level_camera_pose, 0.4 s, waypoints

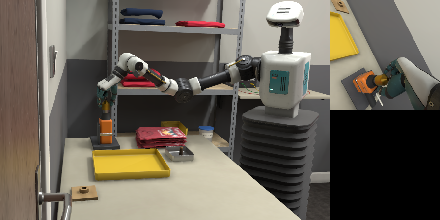R -258 339 1717, -13 98 16, -78 0 -63, 27, tips 15 17 124, 15 75 125, 6 43 74, -10 41 64, -22 40 59. Base. Camera 539, 1 20 98, 100 -4 0
R436585679487598516422500437027t500500500i500500500m500500500r500500500l500500500 B500500500

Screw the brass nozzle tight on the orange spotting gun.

R436585680458591507485500401027m500500499r500499501l501499501
